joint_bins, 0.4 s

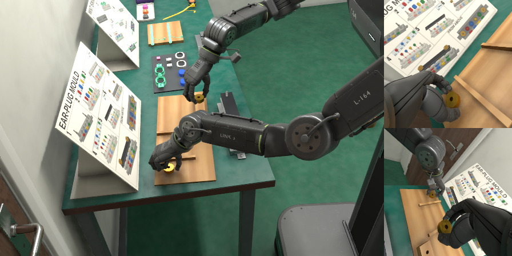R joints 33 38 -50 104 39 -61 16, 514 -115 146, 0 0 -100, 83 56 0, 24, tips 12 20 104, 20 57 105, 5 57 105, -9 36 47, -18 35 43. L joints 38 6 -48 54 11 -47 34, 613 49 25, 0 0 -100, -99 15 0, 40, tips 13 -13 104, 20 -65 106, 5 -66 105, -8 -33 56, -18 -33 50. Torso joints 851. Base. Camera 494 777 812, 4 -75 -66, -100 1 -7

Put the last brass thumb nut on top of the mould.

128 128 128 128 128 128 128 29 128 128 128 128 128 128 128 128 128 128 128 128 128 128 128 128 127 128 126 128 129 128 104 128 124 128 128 132 128 128 132 128 128 128 128 128 128 128 128 128 128 128
